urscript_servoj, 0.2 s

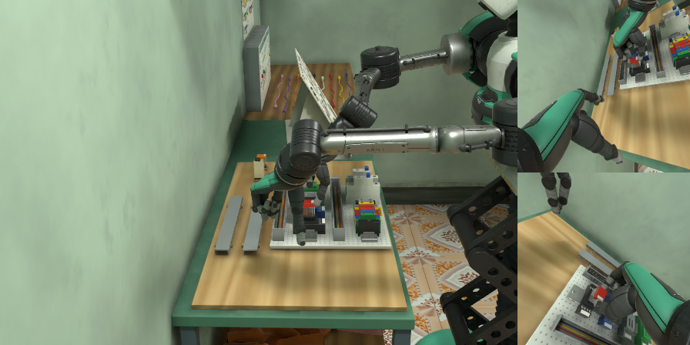R joints 92 -3 -93 78 47 -82 86, 519 159 99, 1 0 -100, 100 -1 1, 11, tips 17 29 124, 15 65 125, 7 45 63, -10 43 56, -22 41 51. L joints 105 67 -101 74 126 -65 -60, 561 378 151, 1 -1 -100, -54 84 -1, 96, tips 15 12 123, 24 -104 125, 6 -106 125, -10 -40 66, -21 -39 60. Torso joints 233. Base. Camera 501 1376 664, 9 -92 -38, -100 -8 -5
servoj([1.6038, -0.0601, -1.6235, 1.3613, 0.8247, -1.4361, 1.5047]) # right
rq_move(227) # right
set_thumb([0.017, 0.029, 0.124]) # right
set_index([0.015, 0.065, 0.125]) # right
set_middle([0.007, 0.045, 0.063]) # right
set_ring([-0.010, 0.043, 0.056]) # right
set_little([-0.022, 0.041, 0.051]) # right
servoj([1.8324, 1.1781, -1.7594, 1.2849, 2.1963, -1.1330, -1.0447]) # left
rq_move(0) # left
set_thumb([0.015, 0.012, 0.123]) # left
set_index([0.024, -0.104, 0.125]) # left
set_middle([0.006, -0.106, 0.125]) # left
set_ring([-0.010, -0.040, 0.066]) # left
set_little([-0.021, -0.039, 0.060]) # left
set_torso([0.233])
set_base([0.000, 0.000, 0.0000])

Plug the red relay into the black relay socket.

servoj([1.5882, -0.0649, -1.6337, 1.3476, 0.8136, -1.4225, 1.5062]) # right
rq_move(255) # right
set_thumb([0.019, 0.049, 0.118]) # right
set_index([0.019, 0.045, 0.118]) # right
set_little([-0.021, 0.041, 0.051]) # right
servoj([1.8305, 1.1741, -1.7593, 1.2781, 2.1985, -1.1341, -1.0476]) # left
set_index([0.024, -0.106, 0.124]) # left
set_middle([0.006, -0.107, 0.125]) # left
set_ring([-0.010, -0.040, 0.065]) # left
set_base([0.000, 0.000, 0.0001])
